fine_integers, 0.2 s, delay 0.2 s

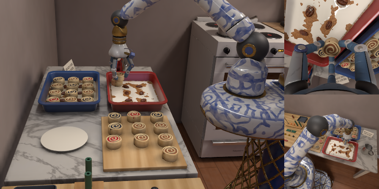R 515 -298 90, -1 0 -100, 100 5 -1, 43, tips 0 -30 146, 25 14 146, -25 14 146. Base. Camera 626 1088 631, -14 -90 -41, -99 14 5
51524,-29765,9040,-21675,-22679,88,4253,0,-3002,14639,2548,1438,14605,-2457,1445,14631,0,0,0

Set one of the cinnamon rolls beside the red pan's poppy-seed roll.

51532,-29772,8261,-21674,-22686,87,3944,0,-2881,14650,2383,1346,14562,-2306,1379,14595,24,2,-1
